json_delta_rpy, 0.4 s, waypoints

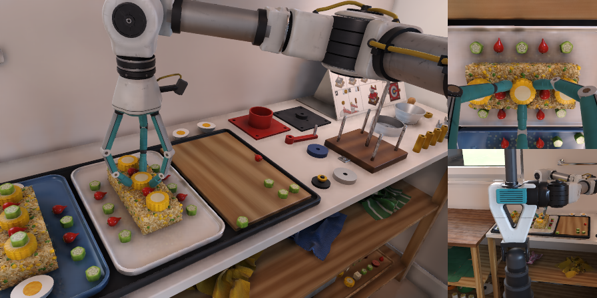R 590 -94 69, 0 0 -100, -80 59 0, 36, tips 0 -24 199, 21 12 200, -21 12 199. Camera 112 162 458, 61 -60 -51, -66 -75 9

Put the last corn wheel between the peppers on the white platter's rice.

{"arm": {"position": {"x": 0.0, "y": -0.3, "z": 0.2}, "grip": 0.25, "thumb": {"thumb_x": 0.0, "thumb_y": -3.4, "thumb_z": 0.1}, "index": {"index_x": 2.9, "index_y": 2.1, "index_z": 0.2}, "middle": {"middle_x": -3.5, "middle_y": 1.7, "middle_z": 0.3}}}
